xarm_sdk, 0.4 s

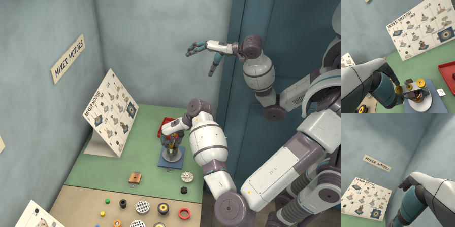R 628 -8 423, 54 21 -81, 82 9 57, 119, tips 21 -14 152, 30 130 154, 6 130 154. L 608 279 131, 0 0 -100, -79 -61 0, 14, tips 21 -34 153, 23 -82 155, 9 -54 93. Base. Camera 86 1158 1156, 40 -66 -63, -85 -52 1
right.set_servo_cartesian([627.7, -8.0, 423.0, 145.0, -7.2, 101.0])
right.set_gripper_position(850)
right.move_thumb(21.3, -13.6, 151.9)
right.move_index(29.9, 129.8, 153.5)
right.move_middle(5.8, 130.4, 154.5)
left.set_servo_cartesian([607.9, 279.0, 131.2, 179.9, -0.1, -52.3])
left.set_gripper_position(98)
left.move_thumb(21.5, -33.9, 153.3)
left.move_index(22.9, -82.1, 154.8)
left.move_middle(8.9, -53.9, 93.1)
base.move(0.0, 0.0, 0.0)

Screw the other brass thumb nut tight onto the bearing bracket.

right.set_servo_cartesian([627.7, -7.9, 422.8, 145.0, -7.2, 101.0])
right.move_thumb(21.3, -13.5, 151.9)
right.move_index(30.0, 129.5, 153.6)
right.move_middle(5.7, 130.2, 154.5)
left.set_servo_cartesian([608.1, 279.2, 130.3, 179.9, -0.1, -45.0])
left.set_gripper_position(37)
left.move_thumb(21.5, -40.6, 153.3)
left.move_index(23.9, -77.1, 154.8)
left.move_middle(8.8, -53.9, 92.7)
base.move(0.1, 0.0, 0.0)
